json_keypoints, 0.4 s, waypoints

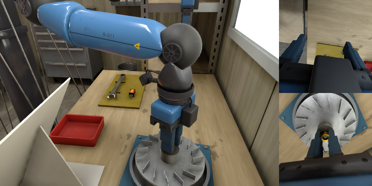R 576 -377 108, 0 0 -100, 53 85 0, 18. L 617 165 254, 0 0 -100, 0 -100 0, 94. Base. Camera 561 -695 424, -15 85 -50, 99 16 -2
{"right": {"points": [575.7, -376.7, 228.3, 565.9, -392.8, 108.3, 585.9, -360.5, 108.4]}, "left": {"points": [617.4, 164.7, 373.8, 617.3, 107.7, 253.7, 617.3, 221.7, 253.8]}, "base": [0.0, 0.0, 0.000]}

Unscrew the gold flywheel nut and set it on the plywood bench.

{"right": {"points": [574.3, -375.3, 229.0, 577.6, -384.6, 109.0, 571.4, -365.6, 109.0]}, "left": {"points": [616.4, 165.1, 374.2, 616.4, 108.1, 254.2, 616.4, 222.1, 254.2]}, "base": [-0.2, 0.1, 0.000]}
